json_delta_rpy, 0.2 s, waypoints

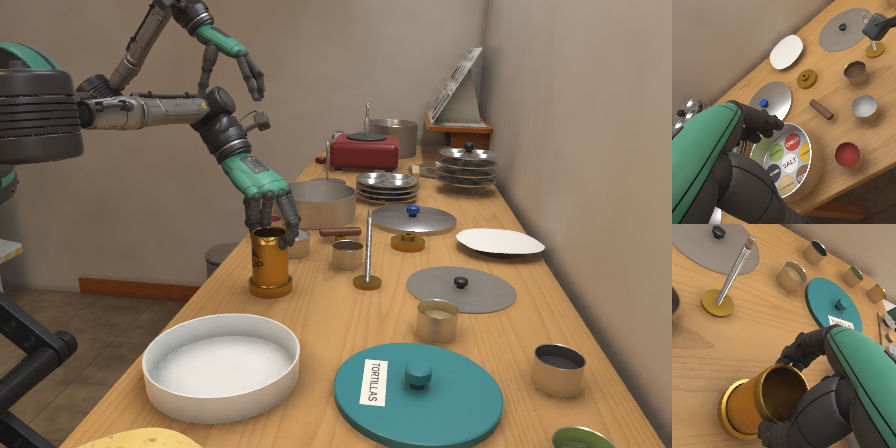R 510 145 95, 1 1 -100, 89 -46 0, 52, tips 15 14 124, 24 81 125, 6 82 125, -10 43 56, -22 42 50. L 358 426 296, 0 0 -100, -100 0 0, 96, tips 15 12 123, 21 -106 124, 4 -106 125, -13 -107 122, -28 -104 102. Base. Camera 712 -647 384, -11 94 -31, 99 12 2

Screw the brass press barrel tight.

{"right": {"position": {"x": -1.0, "y": 0.0, "z": 0.6}, "rotation": {"roll": -1.0, "pitch": 0.6, "yaw": 1.0}, "grip": 0.40, "thumb": {"thumb_x": 0.0, "thumb_y": 7.0, "thumb_z": 0.0}, "index": {"index_x": 0.0, "index_y": -4.0, "index_z": 0.0}, "middle": {"middle_x": 0.0, "middle_y": -4.0, "middle_z": 0.0}, "ring": {"ring_x": -0.1, "ring_y": 0.3, "ring_z": -0.1}, "little": {"little_x": 0.4, "little_y": 0.0, "little_z": -0.1}}, "left": {"position": {"x": 0.5, "y": 0.2, "z": -0.2}}, "base": {"forward": 0.0, "left": 0.2, "turn_left": 0.0}}
